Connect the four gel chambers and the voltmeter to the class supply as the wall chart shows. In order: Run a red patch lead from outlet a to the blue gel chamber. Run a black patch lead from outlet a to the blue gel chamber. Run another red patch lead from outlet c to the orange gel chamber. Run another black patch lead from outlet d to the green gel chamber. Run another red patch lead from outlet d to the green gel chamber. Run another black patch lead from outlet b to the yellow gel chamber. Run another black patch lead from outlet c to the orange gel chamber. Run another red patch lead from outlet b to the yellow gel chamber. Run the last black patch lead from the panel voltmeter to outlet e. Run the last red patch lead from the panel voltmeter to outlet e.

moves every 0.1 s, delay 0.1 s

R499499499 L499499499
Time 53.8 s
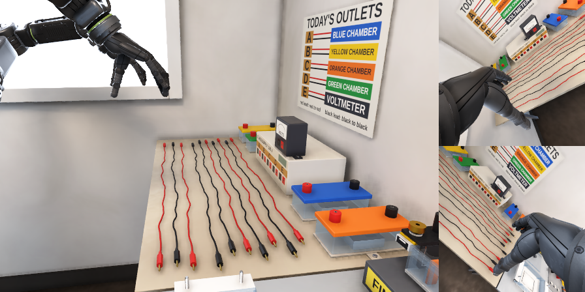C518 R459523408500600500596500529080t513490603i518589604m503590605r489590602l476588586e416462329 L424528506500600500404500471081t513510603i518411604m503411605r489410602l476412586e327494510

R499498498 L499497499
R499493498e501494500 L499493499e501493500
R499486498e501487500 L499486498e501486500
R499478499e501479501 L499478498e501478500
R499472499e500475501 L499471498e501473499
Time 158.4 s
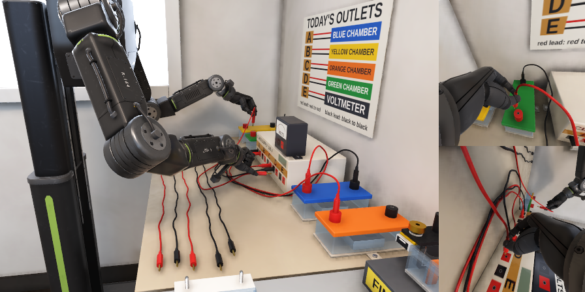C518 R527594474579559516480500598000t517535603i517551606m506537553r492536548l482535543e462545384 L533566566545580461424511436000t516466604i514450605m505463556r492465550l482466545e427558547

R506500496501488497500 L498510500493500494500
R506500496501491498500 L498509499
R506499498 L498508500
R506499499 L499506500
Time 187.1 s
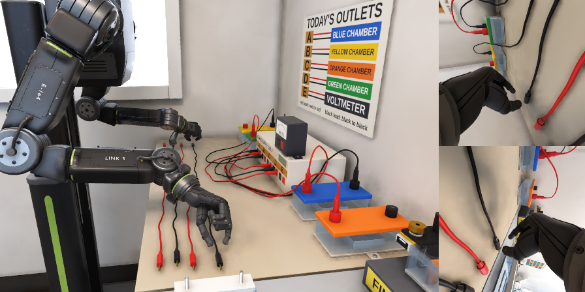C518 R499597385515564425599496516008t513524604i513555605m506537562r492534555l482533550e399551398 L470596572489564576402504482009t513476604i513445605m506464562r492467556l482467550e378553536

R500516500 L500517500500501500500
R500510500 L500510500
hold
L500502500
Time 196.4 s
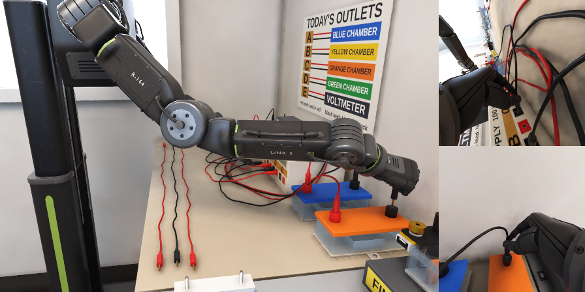C518 R593570399534577554592484465000t517534604i514550606m506537556r492534550l482534545e484537400 L527594499581558499502499600000t517468604i515451606m506463556r491465550l482466546e442541571

R498505501 L505499501
hold
hold
L500499501
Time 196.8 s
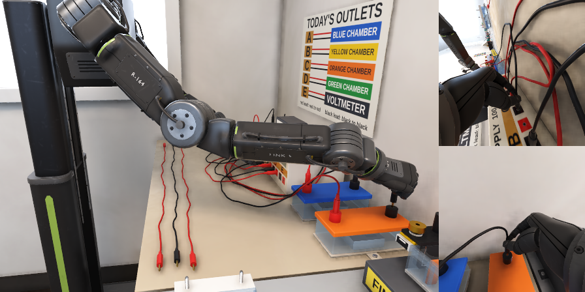C518 R593572399534577554592484465000t517534604i514550606m506537556r492534550l482534545e484537400 L528594499581558499502499600000t517468604i515451606m506463556r491465550l482466546e444540570

hold
R499499500
hold
hold
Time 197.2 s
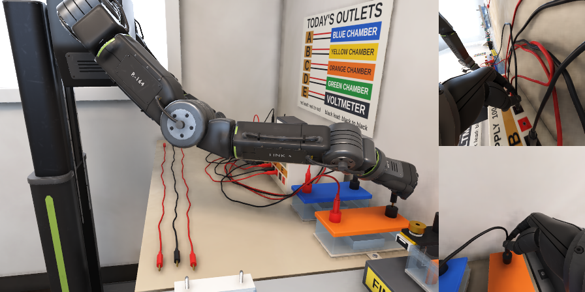C518 R593572399534577554592484465000t517534604i514550606m506537556r492534550l482534545e484537400 L529594499581558499502499600000t517468604i515451606m506463556r491465550l482466546e444540570

hold
R499501501t496502499i500495499m500500506r500500505l500499505 L501499500t496498499i499505498m499501505r500501505l500501504
R499502501t497506498i501492497m500500504r500500503l500499503 L502500500t497494498i500508497m500501503r500501503l500501502
R499504501m500500501r500501500l500501500 L503500500m500500499r500500499l501500500
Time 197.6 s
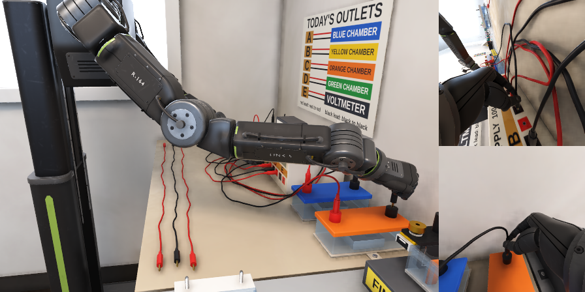C518 R593572399534577554592484465000t515534604i513550606m506536559r492534552l482533547e484537400 L529594499581558499502499600000t515468604i514452605m505464559r491466553l482467548e444540570

R499506501t499508497i501491497m500500497r500500498l501500498 L505500501t499492497i501508497m500500497r500500498
R499509501t499510497i501490497r500500498l501500498 L508499501500499500500t499491497i501510497r500500498l501499498
R499511501t499511496i502488496m500500497r500500498l500500498 L512499502t499489496i502511496m500500497r500500498l500500498
R499513500t499512495i502486495r500500498 L514500502t499489496i503514495
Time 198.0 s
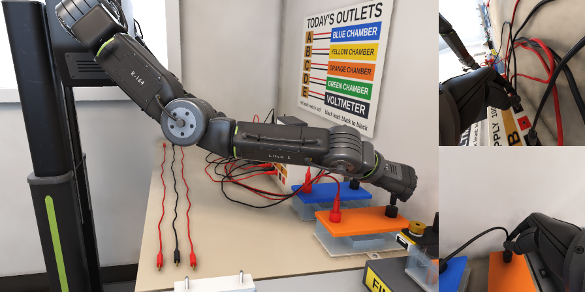C518 R593574399534577554592484465000t515534604i513550605m506537557r492534551l483533546e485536400 L530594500581558499501499600000t516467604i513452605m505464557r491466551l482466546e446539570

R499514500t500513494i503485494m500500498r499500498l500500498 L513500502t499487495i503515494r500499498l500500498
R499515501t499515494i503483493m500500498r499501498l500501498 L514500502500500499500t498486495i502517493m500499498r500499498
R500515502t499514494 L515500503l500499498
R501512502m500501498 Lr500499498
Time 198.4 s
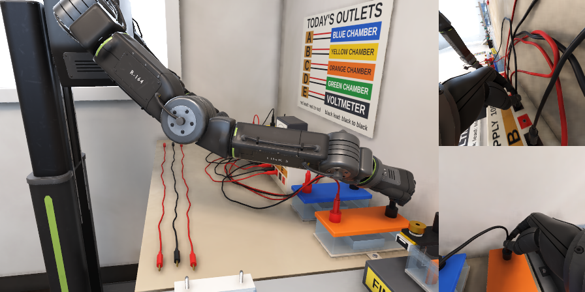C518 R592576399535576554592483465000t516535604i513550605m506537554r491535548l482534544e486536401 L532594500581558499501499600000t517466604i513452605m505463554r491465548l482466544e448538569

R501512502r500501499 L511501502
hold
hold
hold
R501508502 L507501502
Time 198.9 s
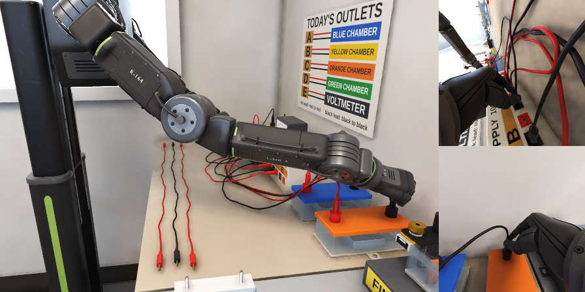C518 R592576399535576554592482465000t517536603i513550605m506538553r491536547l482535543e486535401 L533594500581558499502499600000t518466604i514452605m505462553r492464547l482465543e450537569

R501504502 L503501501
R501500501 L499501500
R500497501 L496500500
R500496501 L496500500
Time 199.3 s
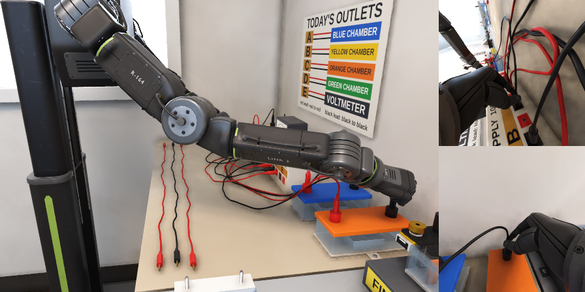C518 R593576399534577554592483465000t516535604i513549605m506538553r491536547l482535543e486536401 L532594500582558499501499600000t517467604i514452605m505462553r492464547l482465543e449538569

hold
Lt499490496i502511496m500500499
hold
Rt500515494i503485494
Li502512496
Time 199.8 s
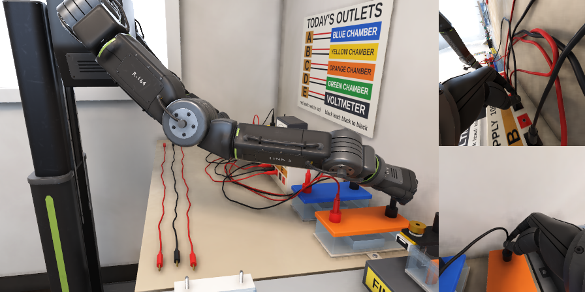C518 R593575399534577554592484465000t515534604i513549605m506538553r491536547l482535543e485536400 L532594500582558500501499600000t516467604i513452605m506462552r492464547l482465543e447539570

Rt500508497i501492497 Lt500495498i501506498
Rt500501500i499500500 Lt501500500i500500499
Rt500499500i499501500 Lt500501500i500499500
Rt500499500i500501500 Lt500501500i500499500
R498499501t500498500i500502500 Lt500502500i500498500
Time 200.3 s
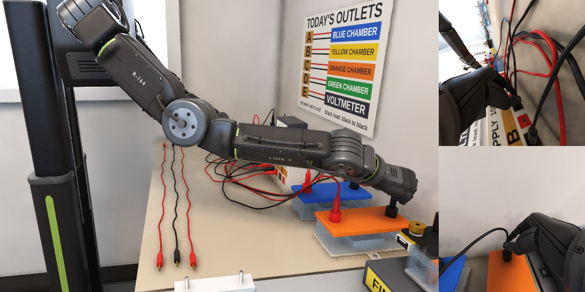C518 R593575399534577554592484465000t515532604i513551606m506538553r491536547l482535543e485536400 L532594500582558500501499600000t516469604i513450606m506462552r492464547l482465543e447539570

Rt500498500i500502500 Lt500503500i500498500
Rt499494500i499505500m500499504r500500501l500500502 Lt499506500i500495500m500502503r500500502l500500502
Rt498494500i499503500r500498505l500499503 Lt498505500i500497500m500501506r500501503l500501503
Rt498495500i500501500m499499506l501498503 Lt497504500m500501504r500502506l501502505
Rr500499503l501499504 Lm500500503
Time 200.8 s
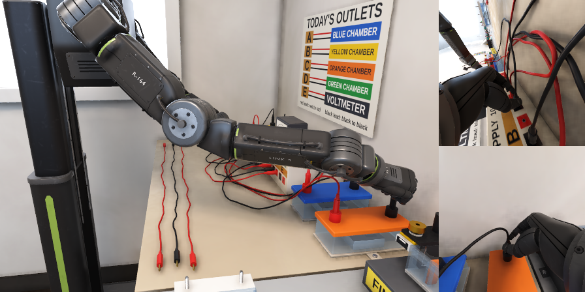C518 R593575399534577554592484465006t514527604i512555606m506537556r491535549l482534545e485537401 L532594500582558500501499600006t515474604i513446606m506464555r492465549l481466544e447539570

R496494499499500500500t499498500m500501503r500500502l500500503 L494495500500499500500m500500505r500500503l500500503
R492484497497500499500m500501503r500500502l500500503 L486488500500497501500r500500502l500500501
R484475496493500498500m500500502 L477482502500492501500m500499503r500500502l500500501
R475468497487500496500m500500502r500500502 L471478506501486501500m500499501l500500501
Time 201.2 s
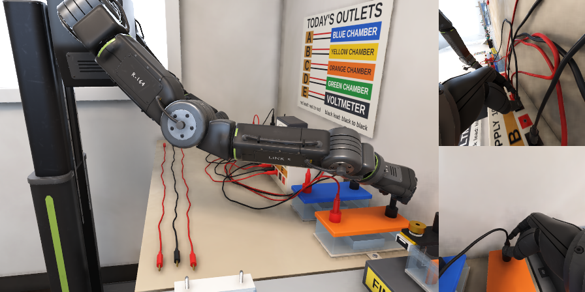C518 R592574399534577553592484465008t513524604i513554606m505537560r492534553l482533549e483538400 L530593500581558500500499600008t513475604i513446606m506464561r492466553l482467548e445540570

R466467501482499494500 L468478512501480502500
R460469504479500494500m500500501 L467480518502477502500r500500501l501500501
R456472507478500494500r500500501 L467484523502475502500
R453476509477501494500 L468487526502475501500
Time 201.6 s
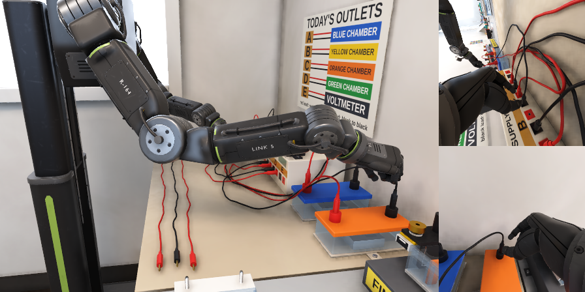C518 R583564398538584539591473469009t513524604i513554606m505537562r492534555l482533550e472546397 L520586502578560515482498598008t513475604i513446606m506463562r492466555l482467549e428548568

R451480510477501495500 L468489528502474501500
R448484510477501496500 L467491529502474501500
R445488508477502497500 L467492531502474501500e450509476
R443492507477502498500 L467494532502475500500e452506475
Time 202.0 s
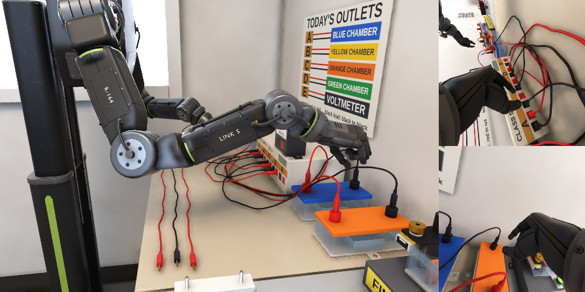C518 R568557400544588516589460477009t513524604i513554606m505537562r492534555l482533550e457553397 L510582512570561537456496590008t513475604i513446606m506463562r492466556l482467550e411553562

R441496506477502499500 L467496533502475500500
R440501504477502501500 L467497534502475500500
R439505502476503503500 L467498535501475500500
R438510499476503505500 L467499536501475499500
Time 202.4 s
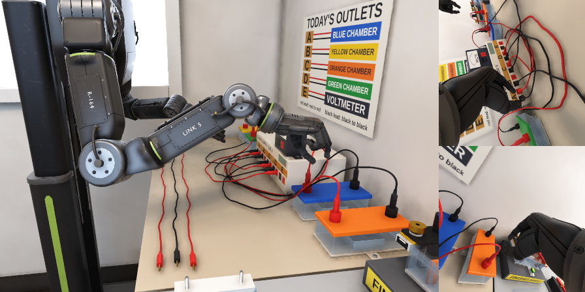C518 R549555401546588492587453486009t513524604i513554606m505537562r492534556l482533550e441558397 L499581523557561556433494574008t513475604i513446606m506463562r492466556l482467550e396554555

R438515496477502506500 L467500536501475499500
R439519494478502508500 L467500537501476498500
R440523492478501509500 L467501539500476498500
R442527490478501511500 L467502540500476498500
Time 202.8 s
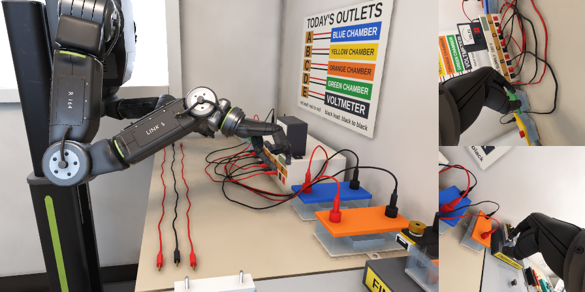C518 R529559399541585468589456496009t513524604i513554606m505537562r492534556l482533550e422558398 L487580535540560569415495553008t513475604i513446606m506463562r492466556l482467550e383552548

R443530488479500513500 L466503541499475497500
R445533487480500514500 L466505541499475497500
R448535485480499514500e454478496 L466506542499476497500
R450538485481498515500e459477493 L466508543498476497500
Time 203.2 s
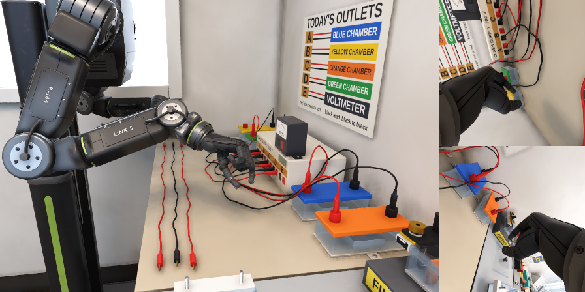C518 R510568394530580448594467505009t513524604i513554606m505537562r492534556l482533550e403553399 L476581549521561577404498528008t513475604i513446606m506463562r492466556l482467550e373548541

R453540485482498515500e465477494 L466511544498476497500
R455542485482497516500e472478491 L466515544497476497500
R462541487485497514500e480483492 L470519539497479498500
R472538491489497510500e487489496 L477523530498484498500
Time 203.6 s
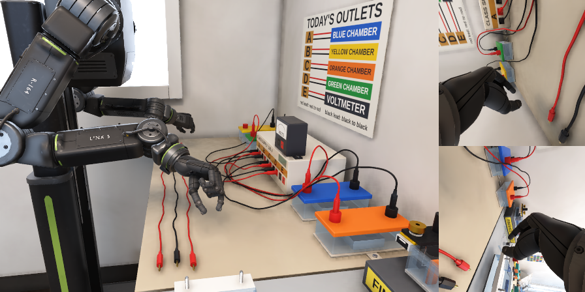C518 R494580389520571432598485512009t513524604i513554606m505537562r492534556l482533550e391546397 L464584564503562578400502502008t513475604i513446606m506463562r492466556l482467550e366544536

R482529493493498506500 L485522520499490499500
R490520497497499504500 L491517511499494500500
R495511498 L496510506
hold
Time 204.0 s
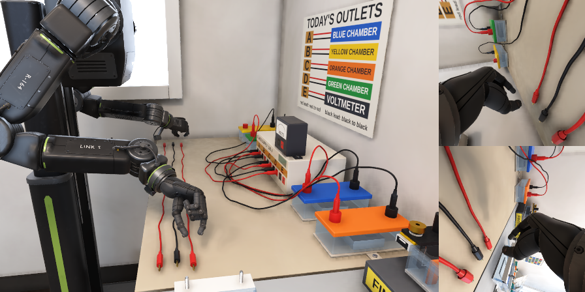C518 R486591386515565425599495516009t513524604i513554606m505537562r492534556l482533550e387543396 L457591572492564577401504487008t513475604i513446606m506463562r492466556l482467550e365544533

R499502500 L500503501
R500501500
L500501500
hold
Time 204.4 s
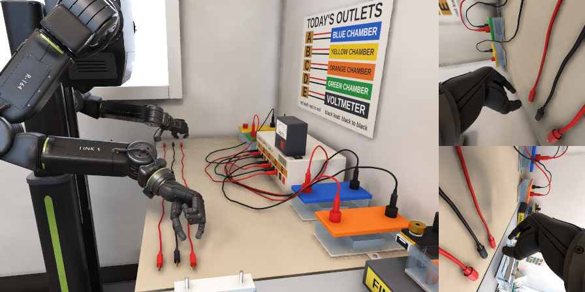C518 R485592386515565425599496516009t513524604i513554606m505537562r492534556l482533550e387543396 L457592572491564576401503486008t513475604i513446606m506463562r492466556l482467550e365544533

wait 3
R502501500499500500500 L501500500
L502500500
hold
hold
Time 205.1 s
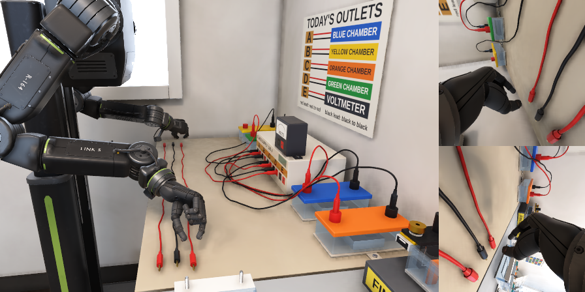C518 R486592385515564425599496516009t513524604i513554606m505537562r492534556l482533550e387543396 L457592572491564576401503486008t513475604i513446606m506463562r492466556l482467550e365544533

hold
hold
R500511500 L500512499500499499500e503502507
R500522500500499500500 L501524499e507504511
R501527500 L501528500500499500500e509505509
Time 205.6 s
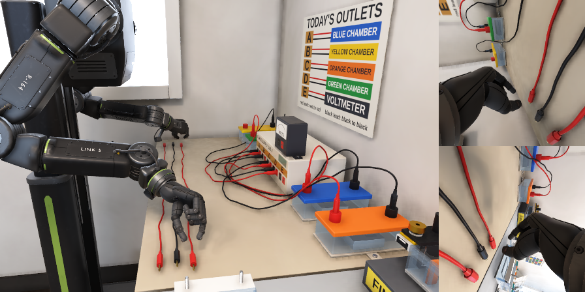C518 R486593385515564425599496516009t513524604i513554606m505537562r492534556l482533550e387543396 L457593572491564576401503486008t513475604i513446606m506463562r492466556l482467550e366544533

R501524500 L501524500500499500500e508505503
R501516500 L500516500
R500510500 L500509500
L500505500
